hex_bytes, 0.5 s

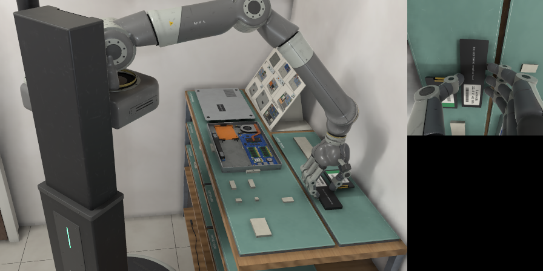R 432 796 1045, 0 100 1, -99 0 -15, 48, tips 0 -37 176, 30 35 178, 0 34 178, -30 35 178. Base. Camera 837, 2 51 86, 100 -5 0

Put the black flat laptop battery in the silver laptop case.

800800800800800800C6380085E80480078280180079A800800797801800800800
